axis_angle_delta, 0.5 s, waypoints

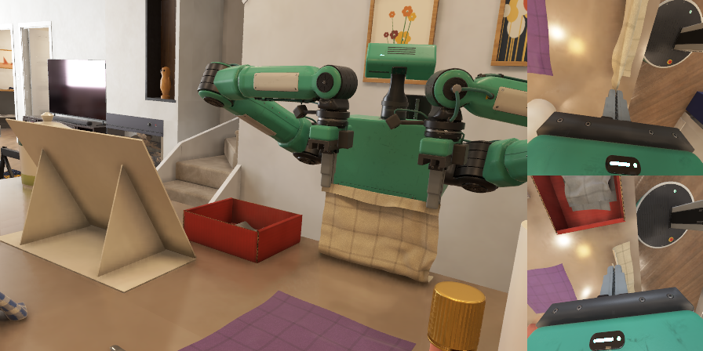R 483 16 1092, 0 0 -100, -100 1 0, 2. L 485 240 1091, 0 0 -100, -100 1 0, 2. Base. Camera 1329 427 1286, -81 -55 -20, -57 82 6

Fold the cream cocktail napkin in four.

right position: 3.2 -0.1 -2.6; rotation: -0.22 -0.97 -0.05 0.2; gripper: 0.0
left position: 3.2 -0.1 -2.6; rotation: 0.81 -0.55 0.20 0.1; gripper: 0.0
base: 0.0 0.0 0.0
